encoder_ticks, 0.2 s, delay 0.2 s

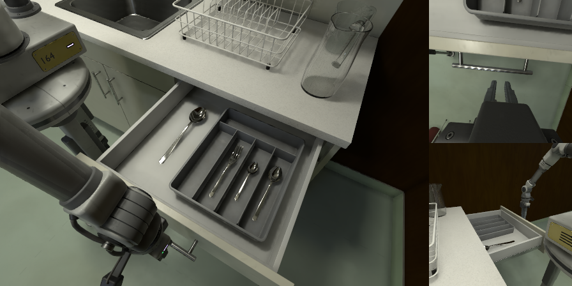R joints 28 67 21 84 -34 36 -82, 550 -138 73, 0 0 -100, 100 1 0, 18. Torso joints 414. Camera 691 -163 618, -27 51 -82, 87 50 3
2371,2807,2286,3001,1660,2458,1119,18,414

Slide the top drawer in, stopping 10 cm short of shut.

2354,2856,2265,2980,1652,2424,1135,18,414
